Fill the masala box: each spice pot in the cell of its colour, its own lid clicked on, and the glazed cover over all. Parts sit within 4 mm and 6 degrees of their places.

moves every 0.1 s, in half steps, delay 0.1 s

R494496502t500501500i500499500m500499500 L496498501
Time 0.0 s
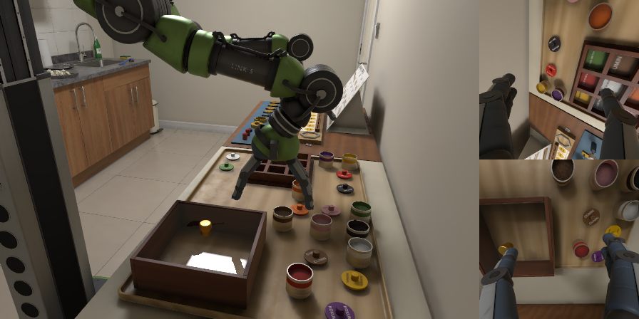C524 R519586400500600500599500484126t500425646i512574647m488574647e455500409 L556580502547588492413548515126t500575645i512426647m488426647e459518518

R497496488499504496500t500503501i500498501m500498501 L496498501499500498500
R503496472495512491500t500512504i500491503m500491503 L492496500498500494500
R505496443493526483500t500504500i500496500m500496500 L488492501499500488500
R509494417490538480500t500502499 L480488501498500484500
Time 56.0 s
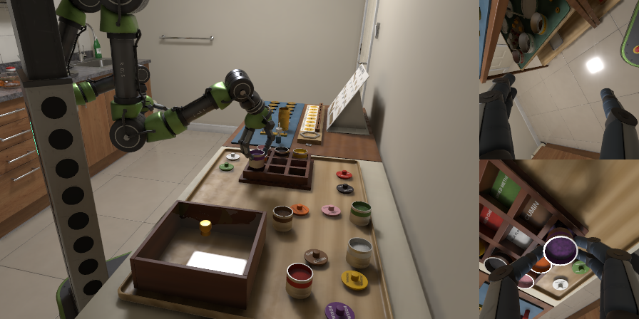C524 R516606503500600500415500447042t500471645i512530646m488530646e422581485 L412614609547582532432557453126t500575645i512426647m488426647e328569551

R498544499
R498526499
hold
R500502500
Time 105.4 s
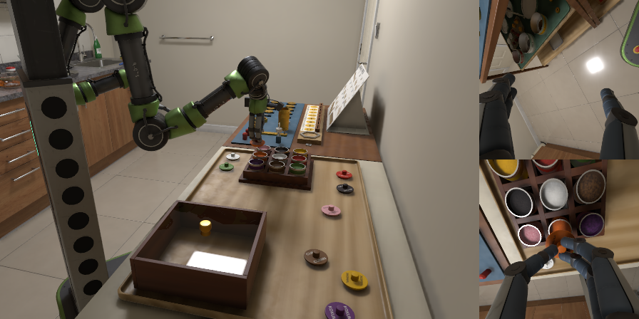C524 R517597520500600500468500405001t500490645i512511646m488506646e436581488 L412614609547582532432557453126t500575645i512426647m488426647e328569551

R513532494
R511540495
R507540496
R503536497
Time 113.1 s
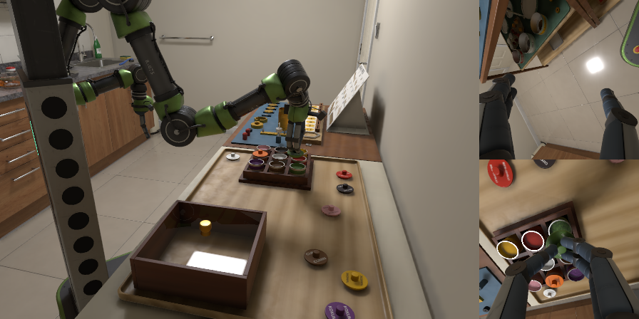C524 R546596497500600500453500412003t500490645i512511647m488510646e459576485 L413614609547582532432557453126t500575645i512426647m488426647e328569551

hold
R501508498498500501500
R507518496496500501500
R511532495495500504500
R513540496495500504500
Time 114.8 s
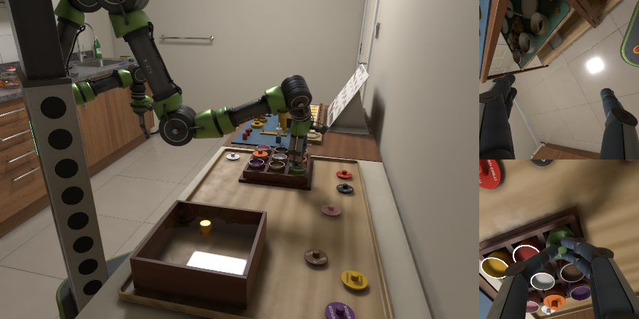C524 R549607496500600497453497412003t500491644i512512646m488510646e459576485 L412614609547582532432557453126t500575645i512426647m488426647e328569551

R498524499
R498518499
R498510499t500504499i500494499m500496499
R498504499t500498501i500499500m500501500
R498500499t500493501i500503500m500504500
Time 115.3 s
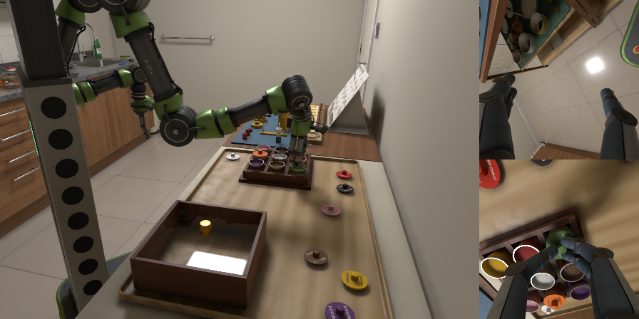C524 R549607496499600497453497412003t500491644i512511646m488510646e459576485 L412614609547582532432557453126t500575645i512426647m488426647e328569551

R498498501t500493501i500504500m500505500
R498496501t500492501i500504500
R498490501t500493501
R498478499t500494501
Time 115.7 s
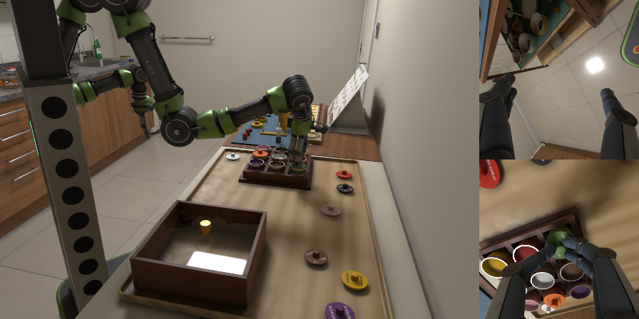C524 R549607496498600497453496412011t500486645i512514646m488514646e459576485 L413614609547582532432557453126t500575645i512426647m488426647e328569551

R500464494t500498501
R508454471t500501500i500499500
R519456443t500499500i500502500m500503500
R530466410t500499500
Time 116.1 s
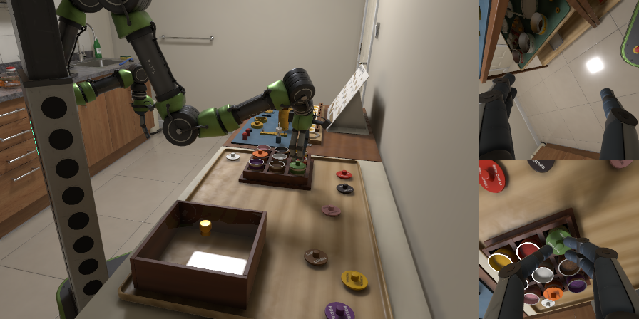C524 R549601494498600497453496412017t500482646i512515647m488516646e461575485 L413614609547582532432557453126t500575645i512426647m488426647e328569551

R538478387502500499500t500497500i500505500m500505500
R543490373503500497500t500497500
R544496369t500496500i500504500m500504500
R544502369503500497500t500496500i500504500m500503500
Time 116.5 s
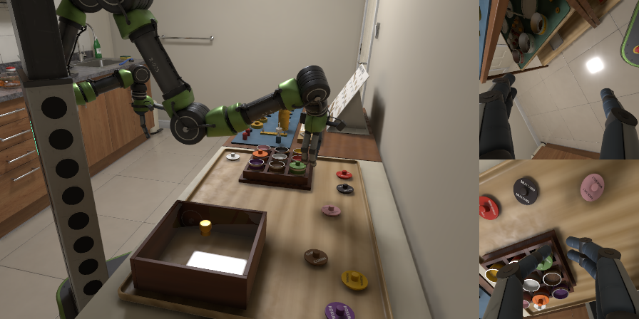C524 R556598476499600498453498412024t500479646i512520647m488520646e468572479 L413614609547582532432557453126t500575645i512426647m488426647e328569551

R543504373
R537514390501500498500t500499500
R530522410
R517532443
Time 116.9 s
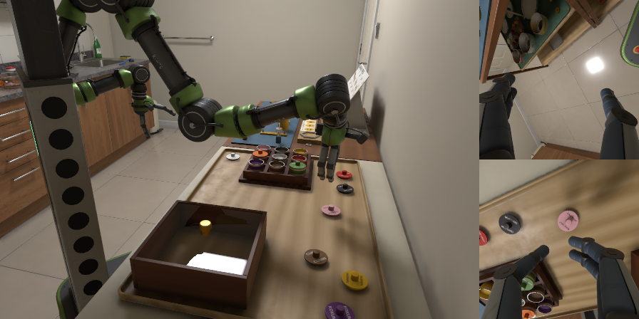C524 R563600455500600500453500412030t500476646i512523647m488522646e476566469 L413614608547582532432557453126t500575645i512426647m488426647e328569551

R506534471
R500528492
R498518501
hold
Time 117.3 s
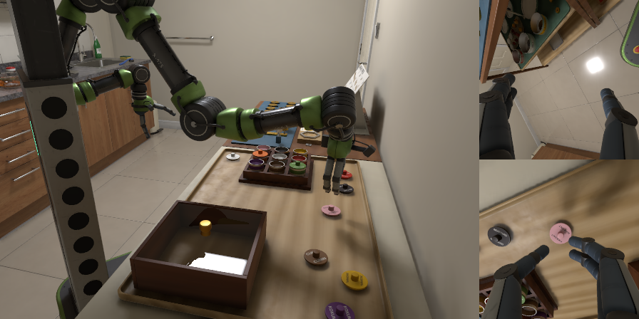C524 R565605450500600500453500412030t500476646i512523647m488522646e478565466 L413614609547582532432557453126t500575645i512426647m488426647e328569551

hold
R498500501
hold
hold
hold
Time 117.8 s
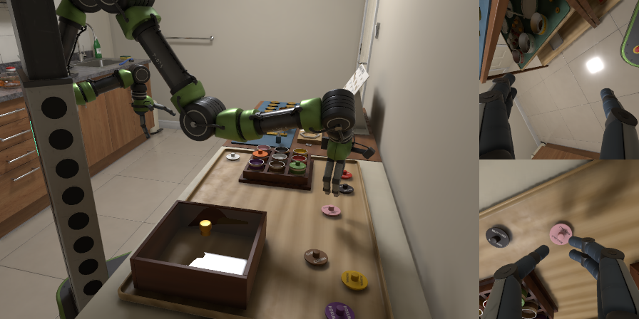C524 R565606450500600500453500412030t500476646i512523647m488522646e478565466 L413614609547582532432557453126t500575645i512426647m488426647e328569551

hold
hold
R496496501
hold
hold
R496498501
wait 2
R498514501t500503499i500498500m500499500
R498532499t500506498i500496499m500496499
R496550499t500501500i500499500m500499500
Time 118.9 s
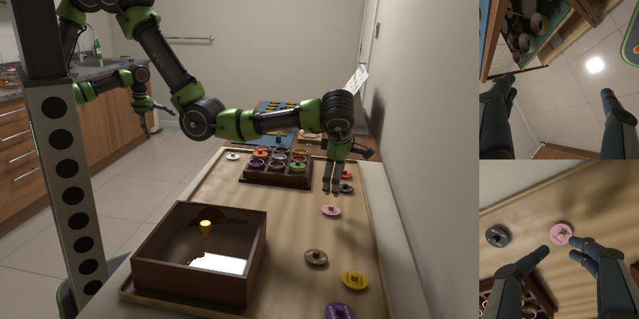C524 R565607450500600500453500412028t500477645i512522647m488522646e477565466 L413614609547582532432557453126t500575645i512426647m488426647e328569551

R496558499t500503499i500497499m500497499
R496556501t500501501i500498501m500498501
R498546501t500501500i500499500m500499500
R498530501t500504499i500497499m500497499
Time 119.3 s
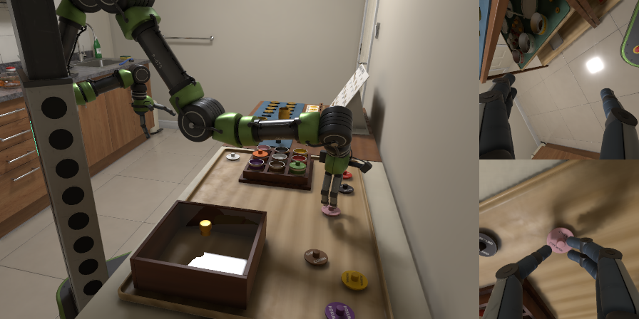C524 R565617450500600500453500412022t500480645i512520646m488519646e477566467 L413614608547582532432557453126t500575645i512426647m488426647e328569551

R498516501t500504500i500495500m500496500
hold
Rt500502501
Rt500503501i500496501m500496501
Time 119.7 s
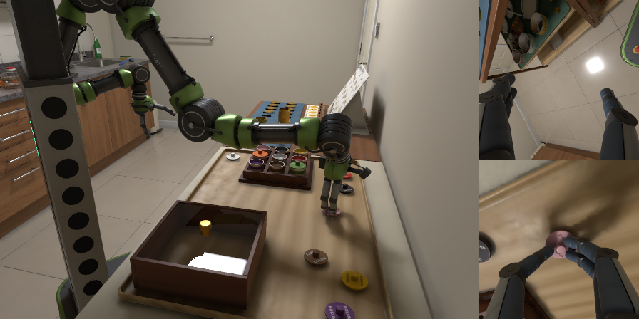C524 R565620450500600500453500412015t500484645i512516646m488516646e476566467 L413614609547582532432557453126t500575645i512426647m488426647e328569551

Rt500504500i500495500m500496500
Rt500504500i500495500m500495500
Rt500505500i500494500m500495500
R496492501t500502500i500499500m500495500
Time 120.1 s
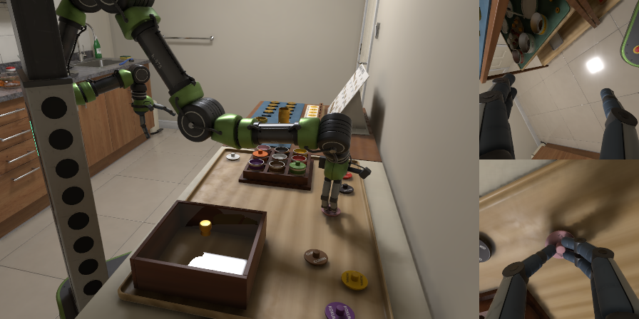C524 R565620450500600500453500412008t500487645i512512647m488512647e476566467 L413614609547582532432557453126t500575645i512426647m488426647e328569551

R496478501t500499500m500495500
R494454508t500502499i500497499m500498499
R488426522t500506498i500494498m500497498
R474416547t500509497i500494498m500497498
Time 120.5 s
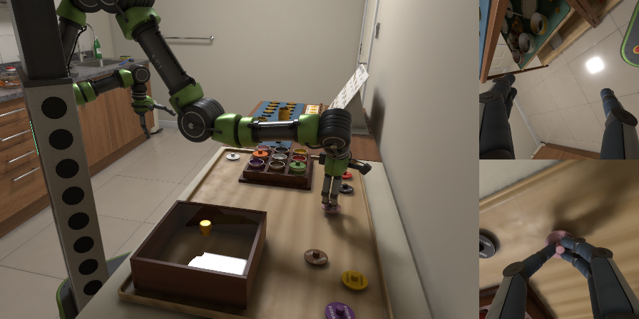C524 R565616450500600500453500412006t500487646i512511647m488509647e476566467 L413614608546582532432557453126t500575645i512426647m488426647e328569551

R459418574t500508497
R449434598i500494498m500495498
R442450610t500507497m500494498
R438464618t500508496i500492497m500494497
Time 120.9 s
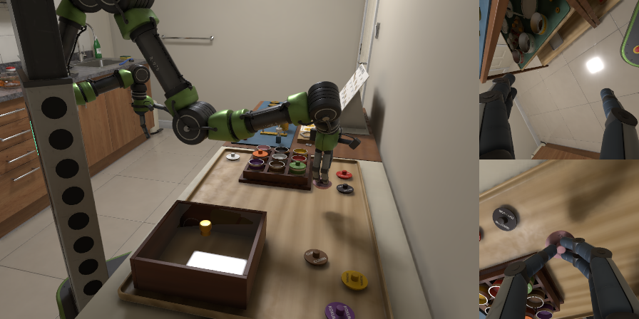C524 R559603463501600499453500412004t500489645i512510647m488510647e472569472 L413614609546582532432557453126t500575645i512426647m488426647e328569551

R436470618
R437472620t500508497
R437472620
R437474620
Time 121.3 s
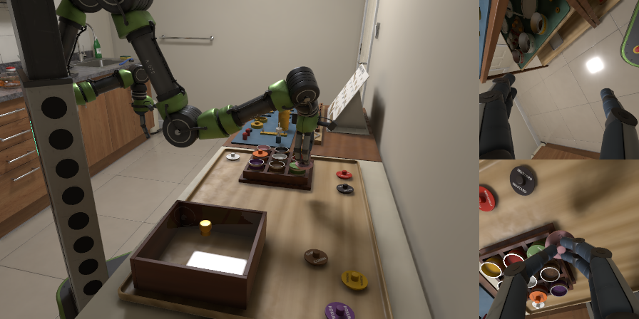C524 R549598482501600499453500412003t500490645i512510647m488509646e462575480 L413614609546582532432557453126t500575645i512426647m488426647e328569551

R437474620
R437474620
R437472620
R437474620
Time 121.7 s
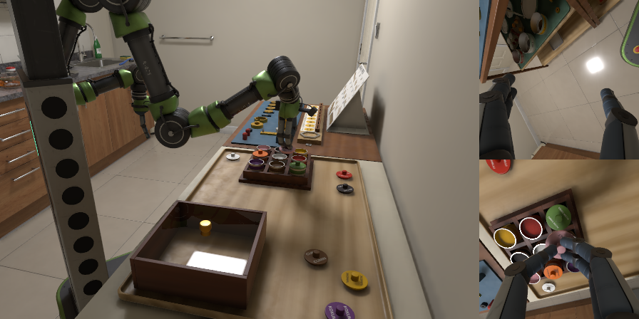C524 R539594503500600499453500412003t500490645i512510647m488509646e454578486 L413614609546582532432557453126t500575645i512426647m488426647e328569551

R437474620
R438478618
R437482616
R444496603
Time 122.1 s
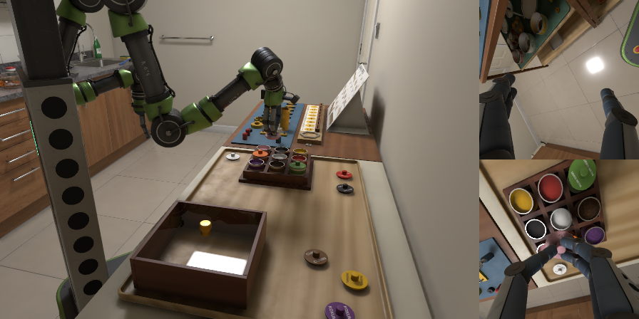C524 R528590523500600499453499412003t500490645i512510647m488509646e449579490 L413614609546582532432557453126t500575645i512426647m488426647e328569551

R454512586
R467528559
R482536532
R491532513
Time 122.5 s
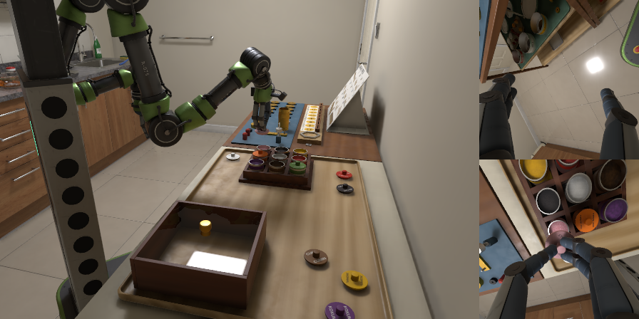C524 R521592536500600499453499412003t500490645i512510647m488509646e444580492 L412614609547582532432557453126t500575645i512426647m488426647e328569551

R496524501
R498514499
hold
hold
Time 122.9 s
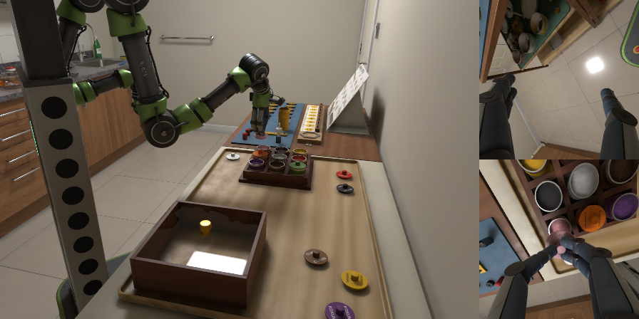C524 R521597537500600500453500412003t500490645i512510647m488509646e442580492 L413614609547582532432557453126t500575645i512426647m488426647e328569551

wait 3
R499500498
hold
R499500498
hold
Ri500491496m500496499
hold
hold
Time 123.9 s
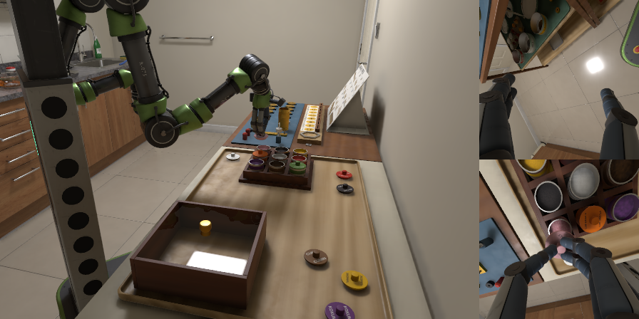C524 R521597537500600500453500412003t500490645i512510647m488509646e442580492 L413614609547582532432557453126t500575645i512426647m488426647e328569551

R505506495
R512516492
R516530489
R514538490
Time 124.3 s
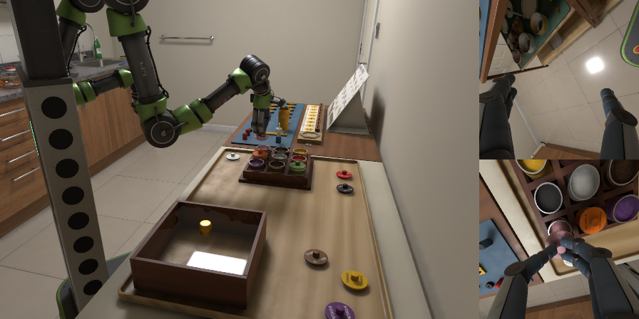C524 R522598537500600500453500412003t500490645i512510647m488509646e442580491 L412614609547582532432557453126t500575645i512426647m488426647e328569551

R508540491
R503534495
R499528498
R500524500
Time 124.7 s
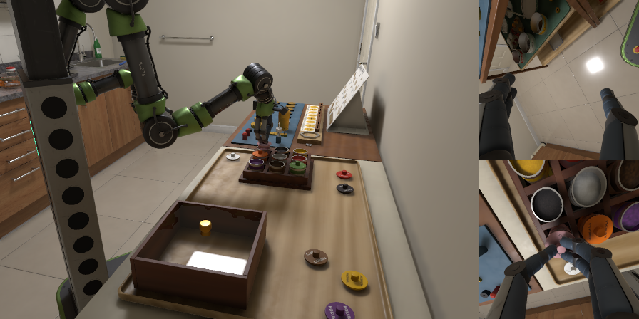C524 R524604535500600500453500412003t500490645i512510647m488509646e441580491 L413614609547582532432557453126t500575645i512426647m488426647e328569551

R498522501
R498522499
R498524499
R498530499
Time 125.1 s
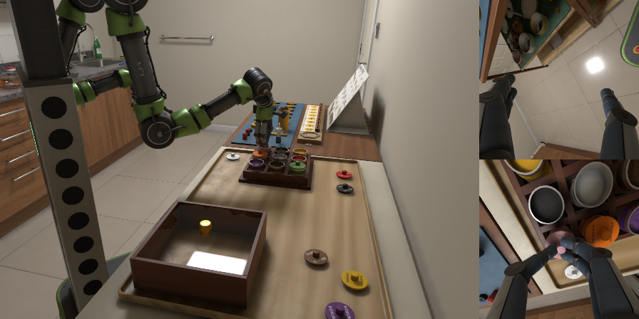C524 R524607535501600500453500412003t500490645i512510646m488509646e440580490 L412614609547582532432557453126t500575645i512426647m488426647e328569551

R499532498i500493498m500494498
R499530498
hold
hold
